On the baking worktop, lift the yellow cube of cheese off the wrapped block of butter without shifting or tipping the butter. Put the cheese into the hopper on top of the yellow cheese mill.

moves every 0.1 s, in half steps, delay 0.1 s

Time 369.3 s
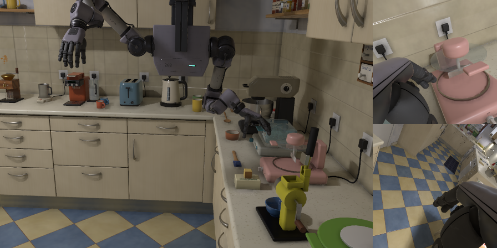C517 R395541592500600500497500400096t515488623i526605624m505606625r484606622l460602603e379469695 L587625637515591462402518504096t515512623i526395624m505394625r484394622l460398603e539608733

hold
B500496503
B500487512
B500474525
B500461537
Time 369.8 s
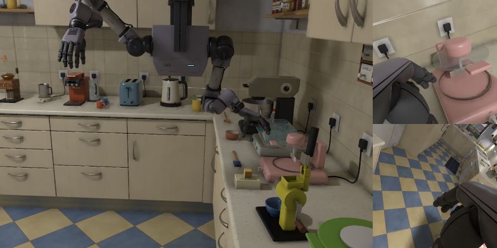C517 R395541590500600500499500400096t515488623i526605624m505606625r484606622l460602603e377469693 L586625639516591463402518502096t515512623i526395624m505394625r484394622l460398603e537608734

B501450546
B501441554
B502436559
B502433562
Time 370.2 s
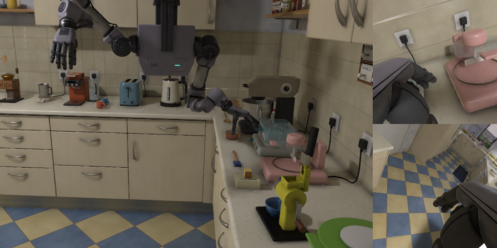C517 R391541577500600500513500401096t515488623i526605624m505606625r484606622l460602603e361469678 L573625652521591465402518488096t515512623i526395624m505394625r484394622l460398603e514608739

B502436560
B502440556
B502445552
B501455542
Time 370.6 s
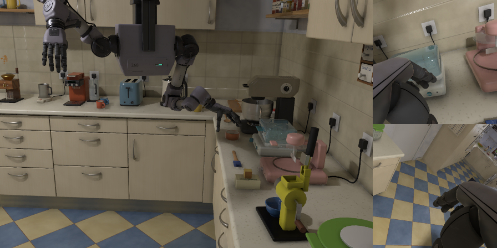C517 R389541560500600500530500405096t515488623i526605624m505606625r484606622l460602603e342469654 L555625666526591469406518472096t515512623i526395624m505394625r484394622l460398603e482608741

B501466533
B500479520
B500491509
B501500506
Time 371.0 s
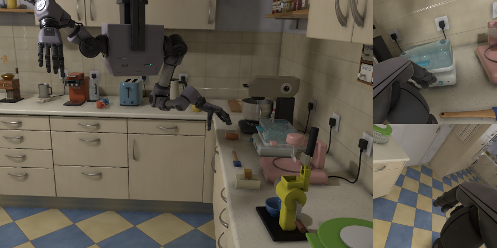C517 R389541552500600500538500407096t515488623i526605624m505606625r484606622l460602603e333469639 L546625671529591472408518464096t515512623i526395624m505394625r484394622l460398603e463608739

B503503513
B506503525
B508504536
B510505546
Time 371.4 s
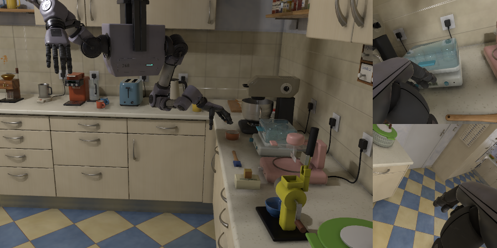C517 R398541549500600500542500409096t515488623i526605624m505606625r484606622l460602603e336469634 L549625675530591473410518459096t515512623i526395624m505394625r484394622l460398603e463608739

B512506553
B513506560
B514507567
B516508573
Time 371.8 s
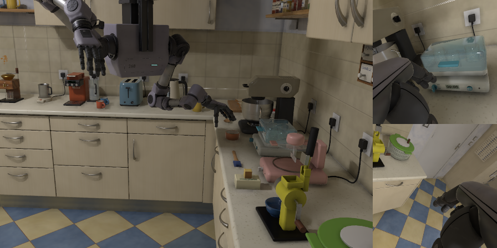C517 R427541542500600500556500417096t515488623i526605624m505606625r484606622l460602603e351469617 L556625691534591478418518446096t515512623i526395624m505394625r484394622l460398603e461608740

B517509579
B518510580
B518510583
B518510584
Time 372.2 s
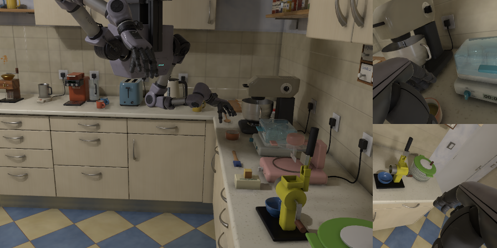C517 R470541540499600500573500432096t515488623i526605624m505606625r484606622l460602603e378469596 L562625714538591487432518428096t515512623i526395624m505394625r484394622l460398603e458608741

B518510584
B518510581
B517509578
B516509575
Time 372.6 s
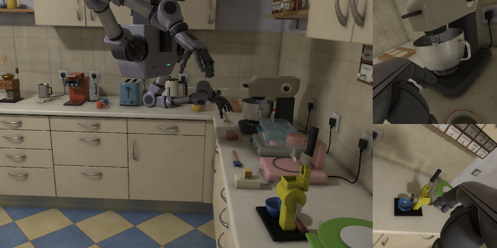C517 R515541548499600500588500452096t515488623i526605624m505606625r484606622l460602603e412469581 L562625739540591496451518414096t515512623i526395624m505394625r484394622l460398603e455608740

B515508569
B514507562
B512506553
B510505545
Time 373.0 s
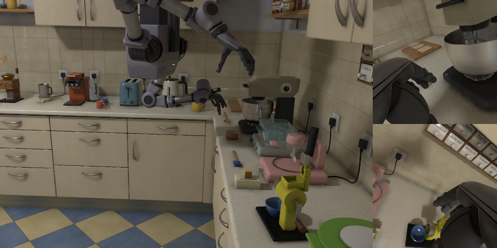C517 R548541563500600500595500470096t515488623i526605624m505606625r484606622l460602603e443469575 L558625759540591504469518407096t515512623i526395624m505394625r484394622l460398603e452608739

B508504537
B506503526
B504502516
hold
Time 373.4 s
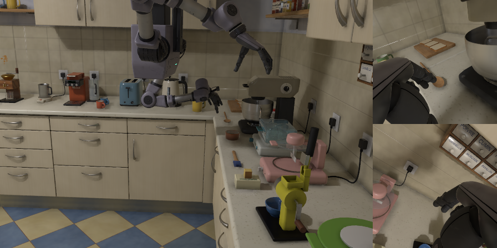C517 R564541572500600500598500479096t515488623i526605624m505606625r484606622l460602603e460469574 L554625769540591508478518404096t515512623i526395624m505394625r484394622l460398603e451608739

hold
hold
hold
hold
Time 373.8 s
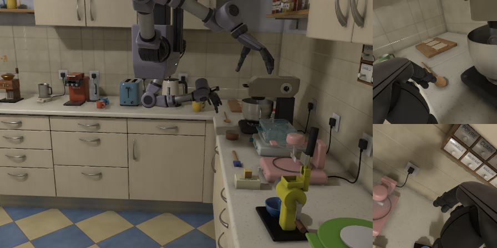C517 R565541573500600500598500480096t515488623i526605624m505606625r484606622l460602603e461469574 L554625770540591508479518404096t515512623i526395624m505394625r484394622l460398603e451608739

hold
Rm500491500r500498500
Rm500470494r502475500l502490504
Rm500447474r505445484l508461504
Ri500499500m500448453r505440458l513439483
Rm500468456r502460446l510448455
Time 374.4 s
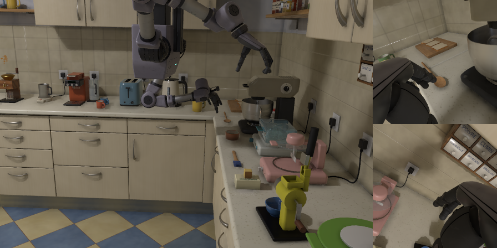C517 R565541573500600500598500480087t515488623i526605624m505575618r486580621l463589608e461470574 L554625770540591508479518404096t515512623i526395624m505394625r484394622l460398603e451608739

Rr500488463l505474456
Rm500499492r500499483l500497475
Rm500500498r500500495l500500493
R500506498502502500500t500502500i499494501l500500496
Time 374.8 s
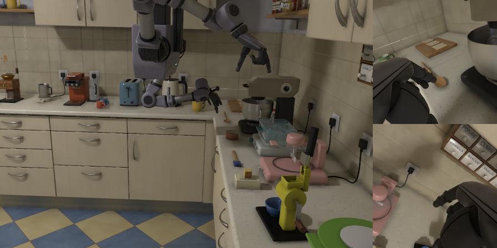C517 R565541573500600500598500480071t515488623i526604624m505543575r489541569l473537564e461470574 L554625770540591508479518404096t515512623i526395624m505394625r484394622l460398603e451608739

R497528490506508498500t500505501i499490501
R493554481512516497500t500508501i499488501
R492580475519522493500t500510501i499489500
R494590475519526491500t500511500i500495500
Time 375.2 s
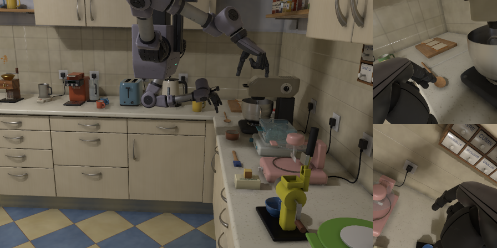C517 R564547571501600505597500474062t515493624i525595626m505544574r489540566l473537560e459479566 L554625770540591508479518404096t515512623i526395624m505394625r484394622l460398603e451608739

R495598480519530489500t500511500i500495500
R495598484517532489500t500506500i500493500r500500499l500500499
R495596488515532489500t501520500i498476498m500500497r500500497l500500498
R495594492513534489500t500502500i500499500m500500499r500500499l500501500
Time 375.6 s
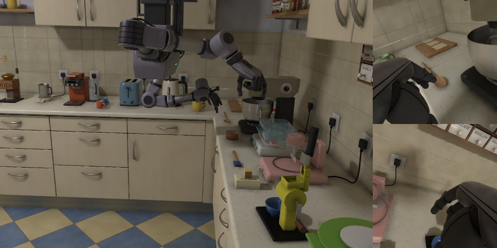C517 R563566567511598517589498455045t515505624i524587626m505544574r489540566l473537560e455517551 L554625770540591508479518404096t515512623i526395624m505394625r484394622l460398603e451608739

R492590493511534489500m500500501r500500501e489676517
R490588495511534491500m500500502l500500501e487676539
R488584501511534491500m500500501
R486580503509534491500
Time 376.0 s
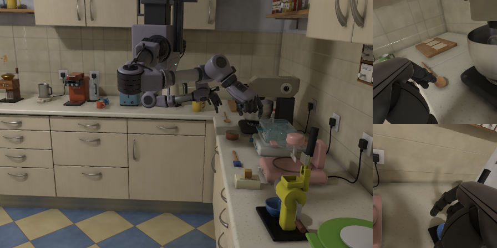C517 R563585566523595522575497434041t515508624i524585626m505543574r489540566l473538560e452555554 L554625770540591508479518404096t515512623i526395624m505394625r484394622l460398603e451608738

R483578507509534491500
R483576509509534491500
R483572511507536490500
R485570515507536492500
